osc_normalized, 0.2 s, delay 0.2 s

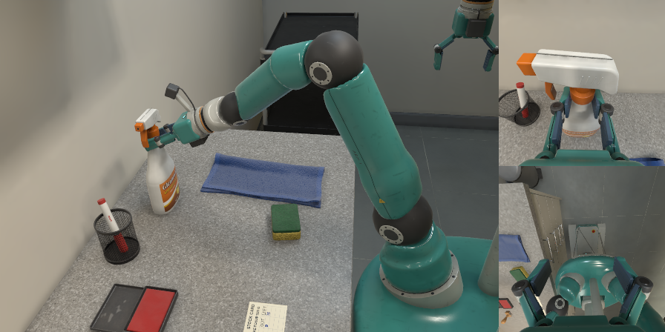R 435 60 300, 0 0 -100, 0 -100 0, 96. L 203 759 196, 1 91 -41, 100 -1 0, 31. Camera -610 323 728, 79 20 -57, 21 -98 -5

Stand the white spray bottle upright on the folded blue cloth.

[0.000, 0.000, 0.000, 0.000, 0.000, 0.000, -1.00, 0.101, -0.209, 0.078, 0.000, 0.000, 0.000, 1.00]
